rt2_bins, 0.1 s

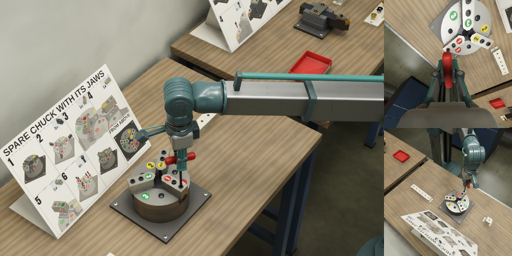R 602 -587 227, 0 0 -100, -60 -80 0, 14. Base. Camera 1376 56 1390, -55 -43 -72, -61 79 -1

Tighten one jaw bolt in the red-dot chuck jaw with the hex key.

0 128 128 130 128 128 150 255 128 128 128
